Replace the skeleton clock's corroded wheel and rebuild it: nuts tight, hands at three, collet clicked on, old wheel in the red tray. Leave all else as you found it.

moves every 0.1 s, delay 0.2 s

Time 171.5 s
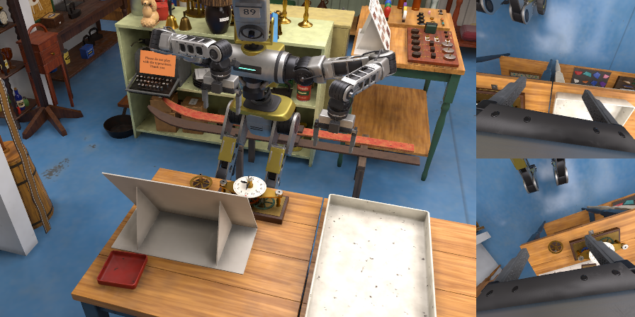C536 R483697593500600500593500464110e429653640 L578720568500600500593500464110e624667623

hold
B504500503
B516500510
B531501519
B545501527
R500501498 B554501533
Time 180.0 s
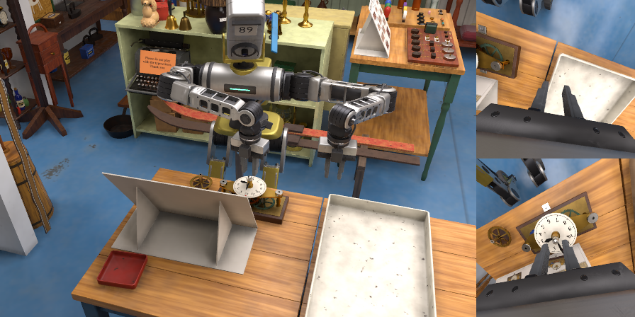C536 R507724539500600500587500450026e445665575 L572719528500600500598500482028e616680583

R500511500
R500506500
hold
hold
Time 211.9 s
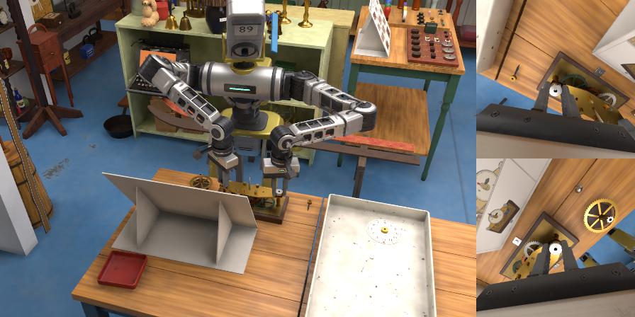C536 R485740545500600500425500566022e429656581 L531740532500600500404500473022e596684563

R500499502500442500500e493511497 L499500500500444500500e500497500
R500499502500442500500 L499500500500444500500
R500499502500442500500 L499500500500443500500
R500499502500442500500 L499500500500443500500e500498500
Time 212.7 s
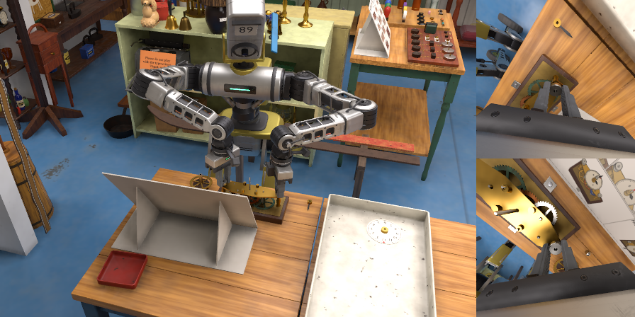C536 R485740545500600500443500418022e423667578 L531740532500600500538500408022e596683563

R499499501500442500500e498506499 L499500499500443500500
R499499501500442501500 L499500499500443500500
R499499501500442501500 L499500499499443500500e499496500
R499499501500442500500 L500500499499443500500
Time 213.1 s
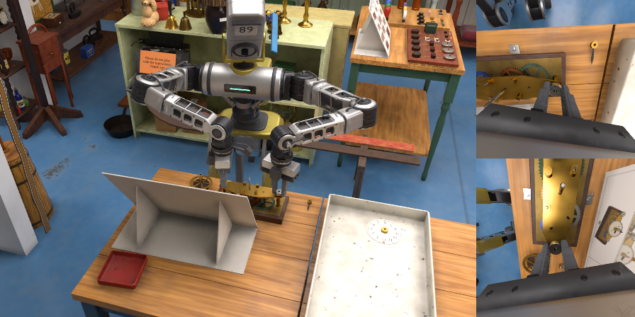C536 R485740545500600500524500403022e422670578 L531740532500600501594500467022e596682563

R499499501500442500500 L500500499500443500500
R499499501500442500500 L500500499500443500500e499497500
R499499501500442500500 L500500499500443500500
R500499501500442500500 L500500499500443500500
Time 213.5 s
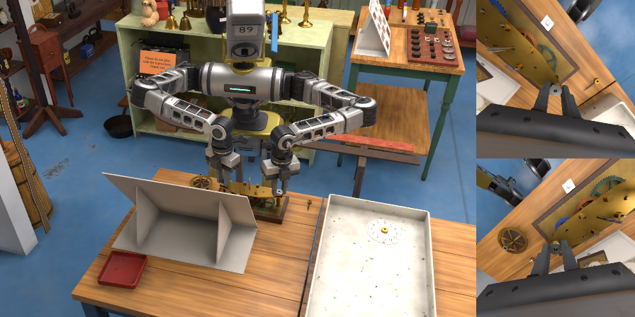C536 R485740545500600500589500454022e421674577 L531740532500600500587500549022e596680563

R500499501500442500500e499504499 L500500499500443499500e499496500
R500499501500446500500 L500500499500447499500
R500499501500466500500 L500500499500466500500
R500499501500487500500 L500500500500487500500
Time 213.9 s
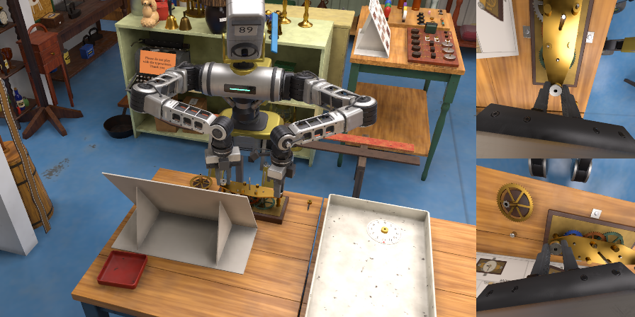C536 R485740545500600500594500535022e421676576 L531740532500600500522500598022e596679563

hold
hold
R500499501500499500510 L500500500500500500510
hold
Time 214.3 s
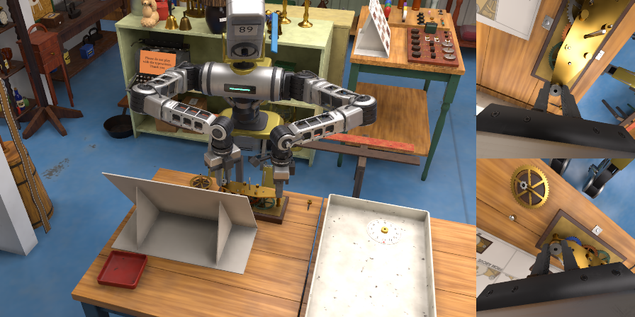C536 R485740545500600500585500553022e420677576 L531740532500600500501500600022e596679563

hold
hold
R500500499500504500500 L500500500500505500500
R500500499500525500500 L500500500500525500500
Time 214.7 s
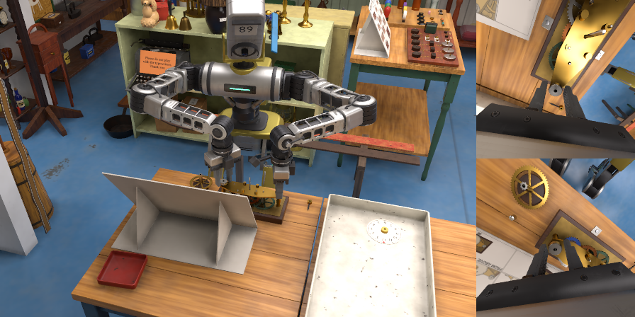C536 R485739545500600500584500554032e420677576 L531740532500600500501500600032e596679563

R500501500500547500500 L501500500500547500500e500502500
R500500500500558500500e502492501 L501500500500558500500
R500500500500560500500 L500499500500560500500
R500500500500560500500 L500500500500560500500
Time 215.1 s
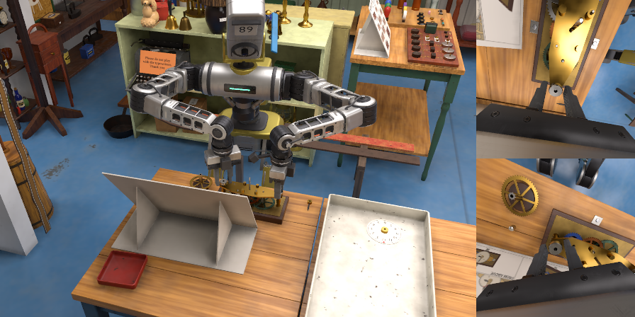C536 R485740545500600500600500510032e421675577 L531740532500600500547500589032e596680563

R500500500500560500500 L500501500500560500500e500502500
R500499500500560500500e503490502 L500500500500560500500
R500500500500560500500 L500499500500560500500
R500500500500560500500 L500500500500560500500
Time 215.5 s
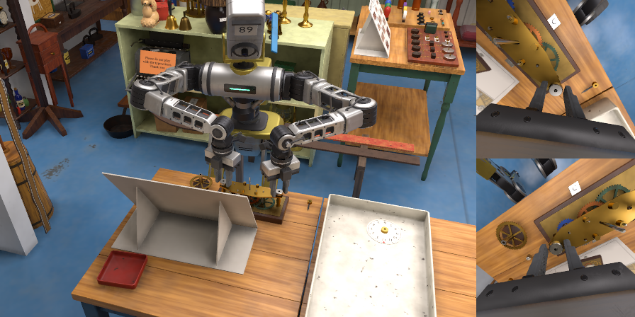C536 R485740545500600500578500437032e421673577 L531740532500600500595500530032e596681563

R500500500500560500500 L500501500500560500500e500500500
R500500500500560500500 L500500500500560500500
R500500500500560500500e503488503 L500499500500560500500
R500500500500560500500 L500500499500560500500
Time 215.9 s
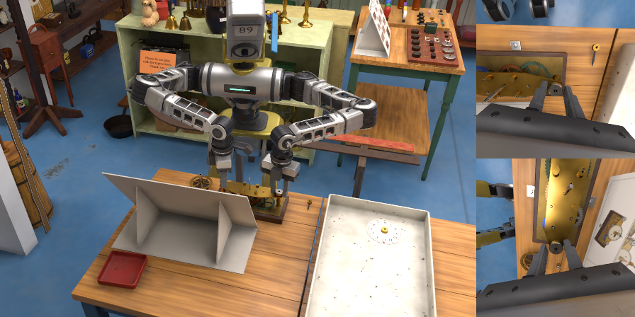C536 R485740545500600500488500401032e423668578 L531740532500600500577500436032e596682563

R500500500500560500500 L500500500500560500500
R500500500500560500500 L500501500500560499500e499502499
R500500500500560500500 L500500500500560500500
R500499500500560500500e508485504 L500499500500560500500
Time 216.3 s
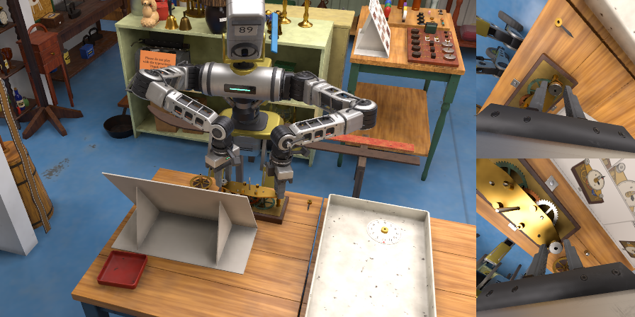C536 R485740545500600500415500447032e425663579 L531740532500600500498500400032e596683563

R500500500500560500500 L500500500500560500500
R500500500500560500500 L500500500500561500500e500500500
R500500501500560500500 L500500500500561500500
R500500500500560500500 L500500500500560500500
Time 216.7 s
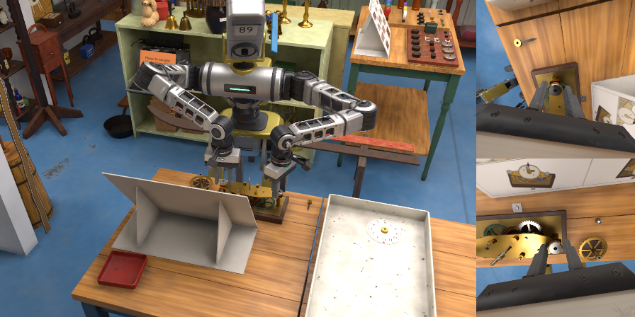C536 R485740545500600500406500533032e428657581 L531740532500600500421500439032e596684563

R500500500500560500500 L500501500500560500500e500501500
R500500500500560500500 L500500500500560500500
R500499500500557500500 L500499500500557500500
R500500500500543500500 L500500500500543501500
